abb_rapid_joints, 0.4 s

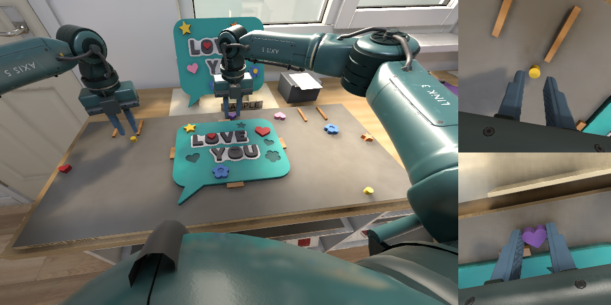R joints 95 26 -99 66 -83 85 -134, 583 -174 33, 0 0 -100, -12 -99 0, 28. L joints 96 26 -95 73 -84 89 -128, 554 137 61, 0 0 -100, 8 -100 0, 23. Torso joints 265. Base. Head -16 48. Camera 105 -22 391, 64 -19 -74, -28 -96 0
T_ROB_R: MoveAbsJ [95.0,25.9,-99.0,65.5,-83.2,85.5,-134.0], vmax, fine, tool0;
T_ROB_R: g_MoveTo 27.7;
T_ROB_L: MoveAbsJ [96.4,25.6,-95.2,73.2,-83.6,89.3,-128.0], vmax, fine, tool0;
T_ROB_L: g_MoveTo 23.1;
Set_torso [264.7];
Set_base [0.0,0.0,0.0];
Set_head [-16.4,47.9];

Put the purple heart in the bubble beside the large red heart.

T_ROB_R: MoveAbsJ [97.3,27.3,-98.8,67.8,-82.1,87.2,-132.4], vmax, fine, tool0;
T_ROB_R: g_MoveTo 21.6;
Set_base [-0.1,0.0,0.0];
